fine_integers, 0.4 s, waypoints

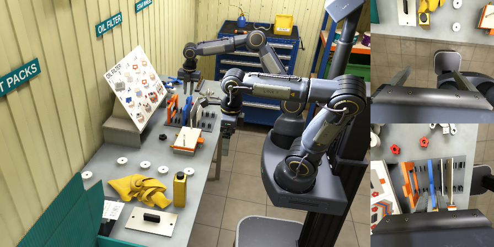R 573 -295 171, 3 0 -100, -100 7 -3, 21. L 341 280 291, 0 0 -100, -6 -100 0, 110. Base. Camera 337 1165 918, 14 -83 -54, -98 -18 2
57342,-29485,17075,-21227,22865,-224,2064,34117,27959,29090,31369,-997,-3,11000,0,0,0

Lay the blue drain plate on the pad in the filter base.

57517,-30124,15704,-21278,23010,25,2064,34083,27971,29101,31368,-995,-9,11000,-7,6,-2
